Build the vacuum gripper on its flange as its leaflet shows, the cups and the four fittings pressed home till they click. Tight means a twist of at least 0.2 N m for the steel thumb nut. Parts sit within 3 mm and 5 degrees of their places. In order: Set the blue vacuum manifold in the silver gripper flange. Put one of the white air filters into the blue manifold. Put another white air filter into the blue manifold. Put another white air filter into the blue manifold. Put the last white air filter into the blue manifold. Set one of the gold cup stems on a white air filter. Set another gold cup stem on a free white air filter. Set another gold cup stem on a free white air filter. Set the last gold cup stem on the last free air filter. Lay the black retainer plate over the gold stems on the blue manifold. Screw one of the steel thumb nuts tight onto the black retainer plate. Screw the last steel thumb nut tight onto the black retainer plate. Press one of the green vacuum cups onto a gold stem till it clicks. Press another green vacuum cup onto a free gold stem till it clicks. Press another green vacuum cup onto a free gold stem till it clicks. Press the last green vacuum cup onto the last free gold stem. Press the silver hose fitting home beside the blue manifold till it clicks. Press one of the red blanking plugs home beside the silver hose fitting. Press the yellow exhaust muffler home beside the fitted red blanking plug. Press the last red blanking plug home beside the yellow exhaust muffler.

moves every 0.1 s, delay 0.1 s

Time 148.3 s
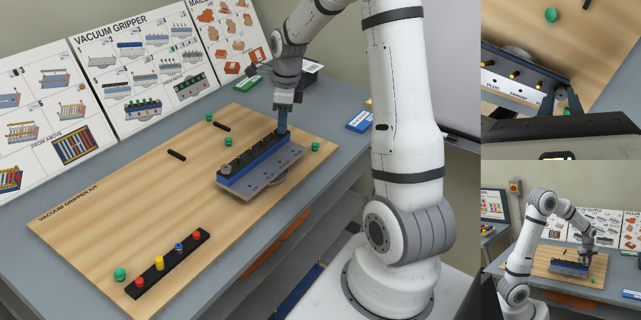C538 R528652482499600500527500596024e552537413

R501499500500557500500
R501499500500537500500
R501499500500516500500
hold
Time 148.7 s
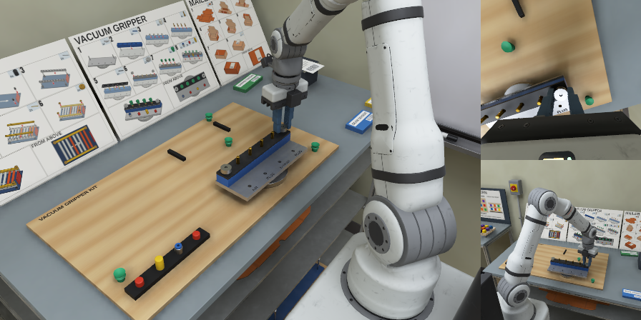C538 R528652482499600501584500554024e552537413

hold
R500499500500497500510
R500499500500491500508
R500499500500473500500
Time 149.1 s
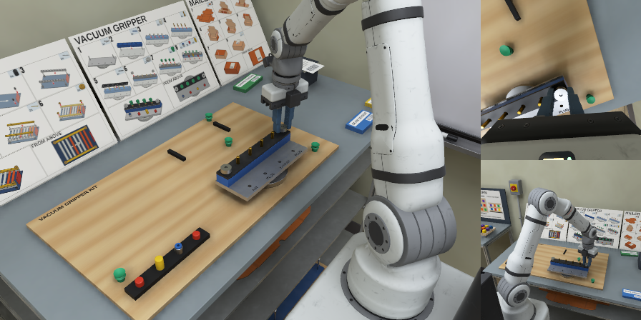C538 R528652482499600501585500552026e552537413

R500500499500454500500
R500500500500443500500
R500500500500440500500
R500500500500440500500
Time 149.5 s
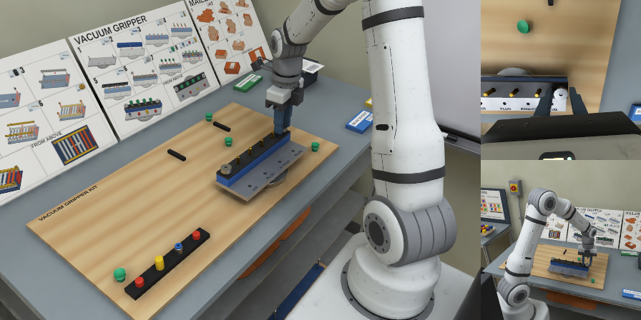C538 R528652482500600501547500588032e552536413

R500500499500440500500
R500499500500440500500
R500499500500440500500
R500500500500440500500
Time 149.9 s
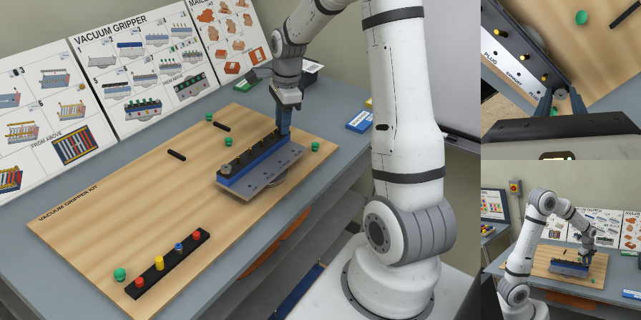C538 R528652482500600501466499594032e552536412

R501500500500440500500
R501500500500440500500
R500500500500440500500
R500500500500440500500
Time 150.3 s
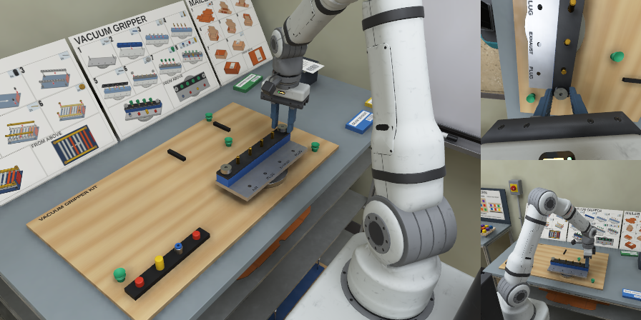C538 R529652482499600501408499538032e552536412

R500500500500440500500
R500500500500440500500
R500500500500441499500
R500499500500441499500
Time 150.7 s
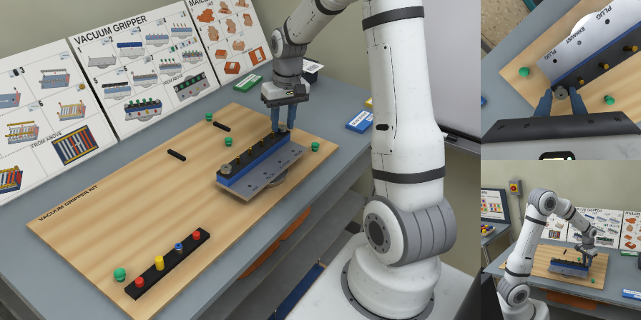C538 R529652482499600501410500457032e552536413

R500499500500440500500
R500500500500440500500
R500500500500440500500
R500500500500440500500
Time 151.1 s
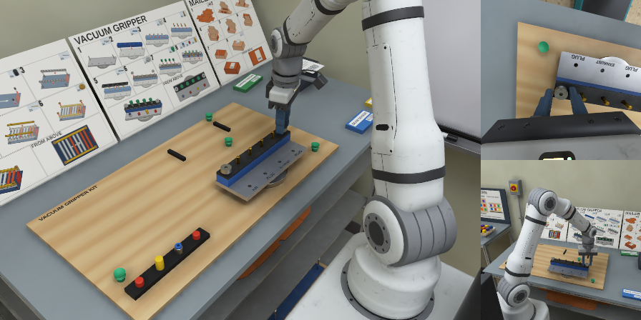C538 R529652482500600501470501405032e552536413

R500500500500440500500
R500500500500440500500
R500500499500440500500
R500499500500440500500
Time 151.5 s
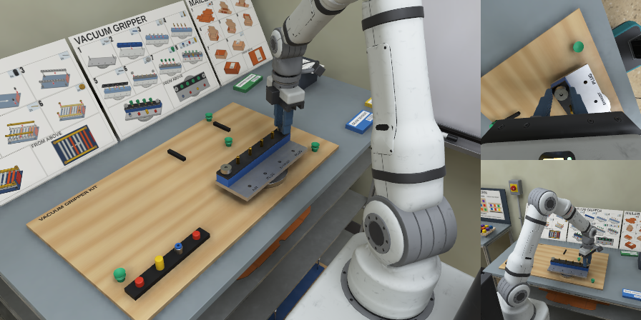C538 R528652482500600501551501414032e552537413

R500499500500440500500
R500500500500440500500
R500500500500444500468
R500500500500465500500
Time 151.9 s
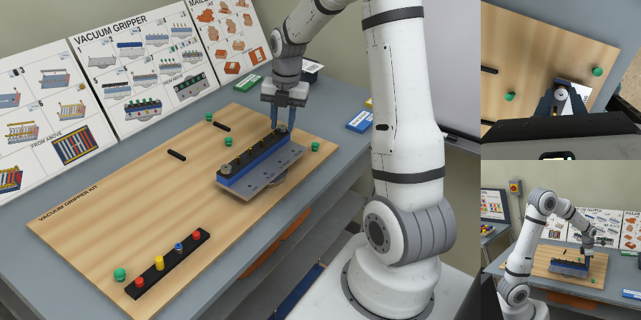C538 R528652482500600501598500480032e552536413

R500500500500491500500
R500500500500522500500
R500500500500545500500
R500500500500557500500
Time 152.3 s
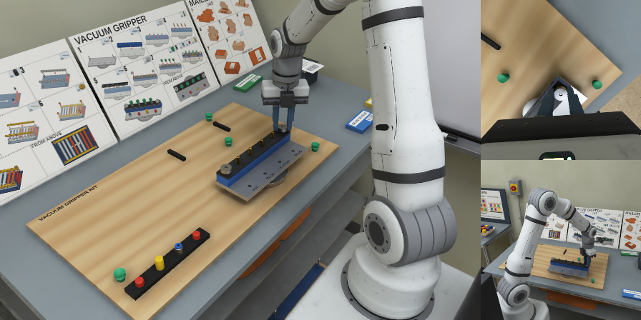C538 R528652482500600501600500499024e552537413

R500500500500559500500
R500500500500559500500
R500500500500559500500
R500500500501560500500
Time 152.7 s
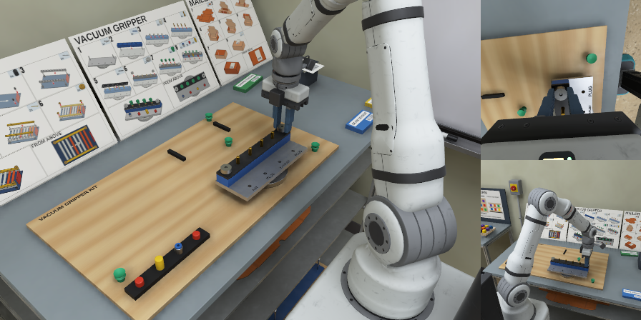C538 R529652482500600500569500428023e552537413

R500500500501560500500
R500500500500559500500
R500500500500559501500
R500500500500560500500
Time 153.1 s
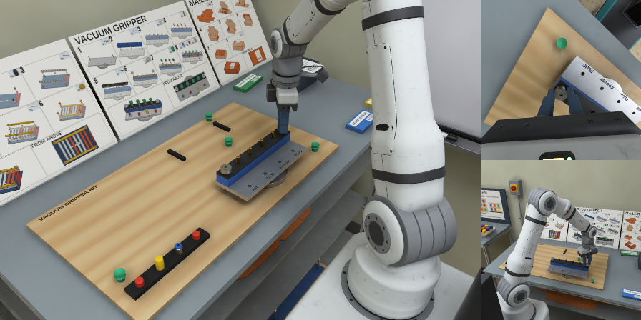C538 R529652482500600501494501400023e552536413

R500500500500560500500
R500500500500559500500
R500500501500559500500
R500500501501560500500
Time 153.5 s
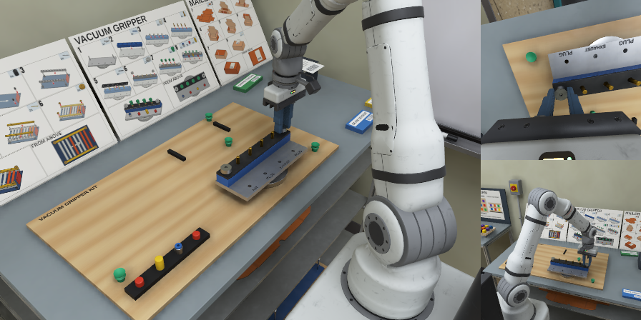C538 R529652482500600500422500437023e552536413

R500500501501560500500
R500500501500559500500
R500499501500559500500
R500499501500560500500
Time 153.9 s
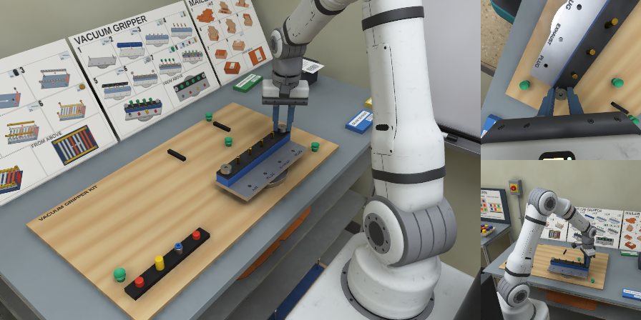C538 R528652482500600500401500514023e552536413

R500499501501560500500
R500499501501559500500
R501499501500559500500
R501499500500560500500
